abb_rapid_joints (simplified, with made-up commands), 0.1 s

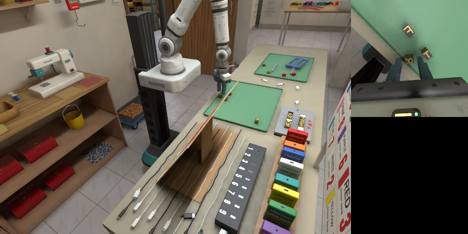R joints -5 29 143 -1 8 -49, 377 27 49, 0 0 -100, 82 -57 0, 34. Torso joints 573. Base. Camera 737 -964 642, -47 65 -59, 84 53 -9
MoveAbsJ [-5.0,29.2,142.8,-1.3,7.9,-48.8], v10, fine, tool0;
g_MoveTo 34.4;
Set_torso [572.5];
Set_base [0.0,0.0,0.0];

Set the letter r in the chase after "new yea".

MoveAbsJ [-5.1,29.3,142.8,-1.1,7.5,-49.0], v20, fine, tool0;
Set_base [0.1,0.0,0.0];
